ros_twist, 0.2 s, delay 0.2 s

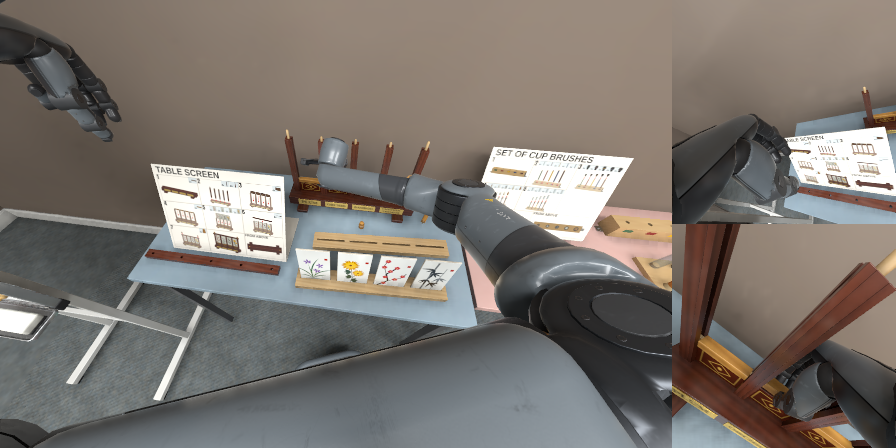R 727 -136 137, 0 -1 -100, 94 -33 1, 10, tips 16 35 123, 25 61 124, 6 61 124, -14 43 56. L 491 252 543, 0 0 -100, -97 -26 0, 30, tips 17 -24 124, 26 -70 125, 6 -70 125, -13 -40 67. Base. Head -12 55. Camera 121 -15 723, 56 -12 -82, -21 -98 0

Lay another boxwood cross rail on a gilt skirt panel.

right_twist: {linear: {x: -0.003, y: -0.002, z: -0.009}, angular: {x: 0.00, y: 0.00, z: 0.00}}
right_gripper: {position: 0.012}
right_thumb: {thumb_x: -0.005, thumb_y: -0.046, thumb_z: 0.010}
right_index: {index_x: 0.000, index_y: 0.036, index_z: 0.006}
right_middle: {middle_x: 0.000, middle_y: 0.030, middle_z: 0.005}
right_ring: {ring_x: 0.000, ring_y: 0.000, ring_z: 0.000}
left_twist: {linear: {x: 0.000, y: 0.000, z: 0.000}, angular: {x: 0.00, y: 0.00, z: 0.00}}
left_gripper: {position: 0.031}
left_thumb: {thumb_x: 0.000, thumb_y: 0.000, thumb_z: 0.000}
left_index: {index_x: 0.000, index_y: 0.000, index_z: 0.000}
left_middle: {middle_x: 0.000, middle_y: 0.000, middle_z: 0.000}
left_ring: {ring_x: 0.000, ring_y: 0.000, ring_z: 0.000}
cmd_vel: {linear: {x: 0.000, y: 0.000}, angular: {z: 0.00}}
head: {pan: 0.00, tilt: 0.00}
